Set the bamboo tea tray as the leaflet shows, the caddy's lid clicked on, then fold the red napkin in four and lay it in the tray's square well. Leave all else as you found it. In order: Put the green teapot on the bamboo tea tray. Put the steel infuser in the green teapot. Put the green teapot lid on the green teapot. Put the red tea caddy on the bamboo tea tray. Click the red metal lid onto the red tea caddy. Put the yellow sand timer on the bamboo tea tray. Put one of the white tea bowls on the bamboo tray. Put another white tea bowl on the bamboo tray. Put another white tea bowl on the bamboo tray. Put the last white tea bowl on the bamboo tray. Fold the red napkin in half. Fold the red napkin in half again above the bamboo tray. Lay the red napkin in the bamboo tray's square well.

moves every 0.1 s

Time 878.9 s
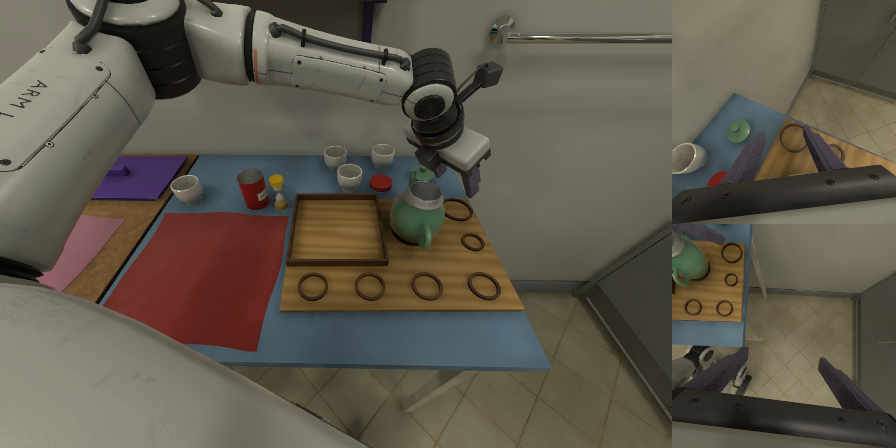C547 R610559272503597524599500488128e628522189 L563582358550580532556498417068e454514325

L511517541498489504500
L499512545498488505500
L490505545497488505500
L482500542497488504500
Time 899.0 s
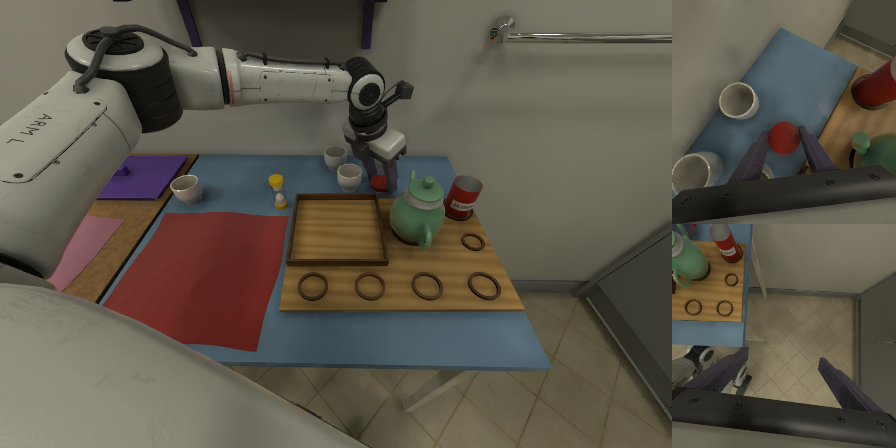C547 R610559272503597524599500488128e628522189 L530598376529593524564500423054e443525328

L506491501
L518492504
L532495507
L542495508
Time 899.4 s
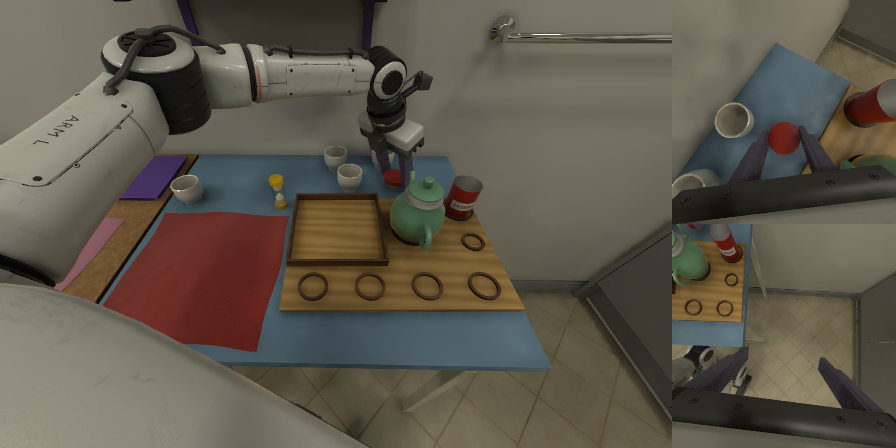C547 R610559272503597524599500488128e628522189 L539595378528593523564499423054e451525328

L547492507e555503489
L547486502e553499483
L544479497
L538472490
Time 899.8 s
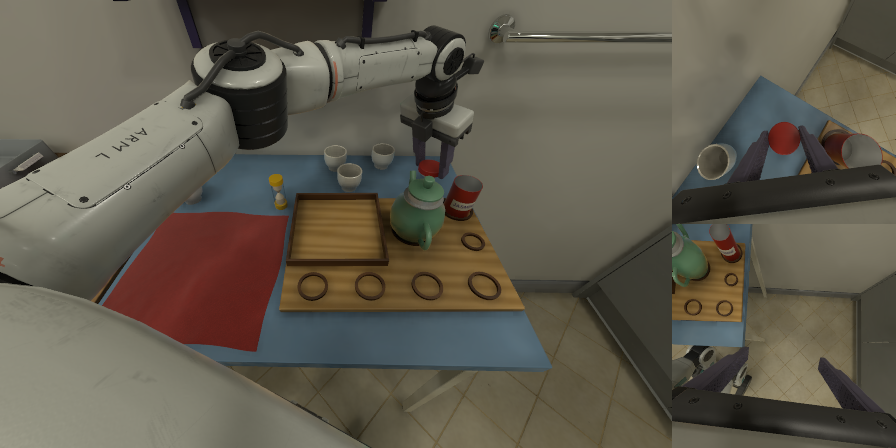C547 R610559272503597524599500488128e628522189 L559588378528593523564499423054e476526321

L532468483
L523465477
L516465471
L508469465
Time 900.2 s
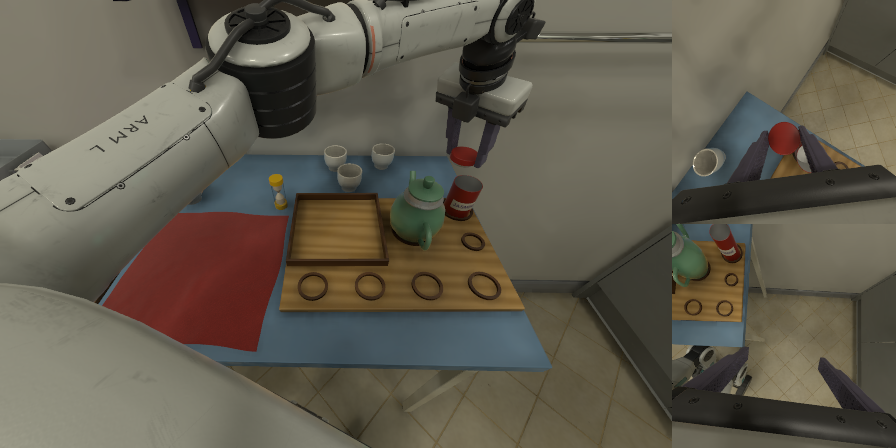C547 R610559272503597524599500488128e628522189 L569573366529593524564500423054e484519315

L501476461e480474504
L497495466
L496513474
L497519486
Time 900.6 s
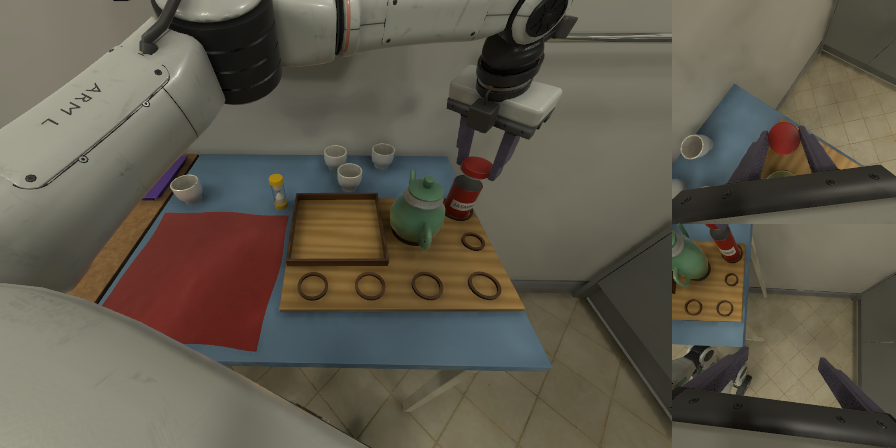C547 R610559272503597524599500488128e628522189 L568572353529593524564500423054e476512317

L499515495
L499508499
L500503500
hold
hold
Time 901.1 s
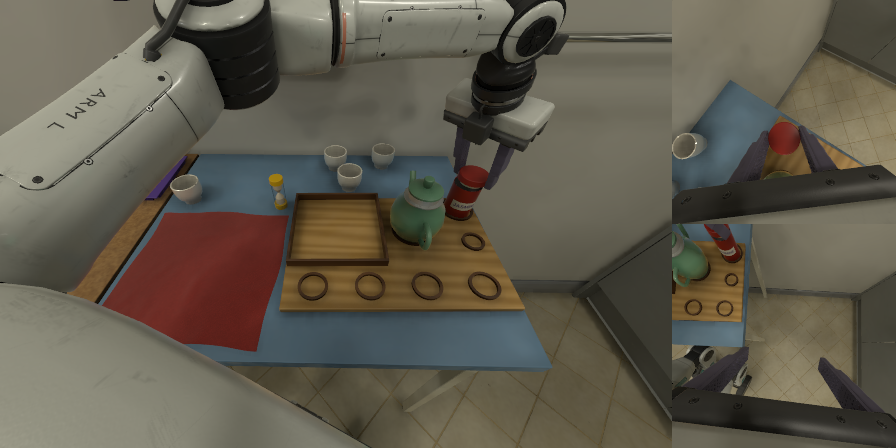C547 R610559272503597524599500488128e628522189 L568575353529593524564500423054e476514318

L500501502
L499503504
L499505503
L500506501
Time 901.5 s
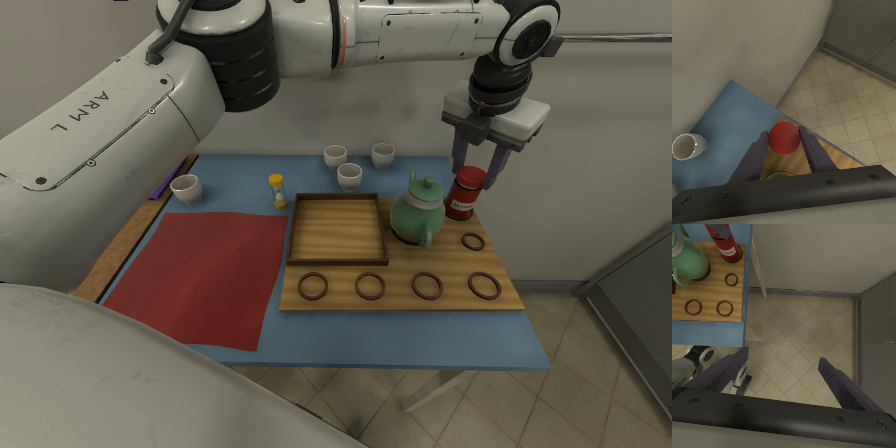C547 R610559272503597524599500488128e628522189 L568577354529593524564500423054e475514319

L500506500
L500505500
L500503500
hold
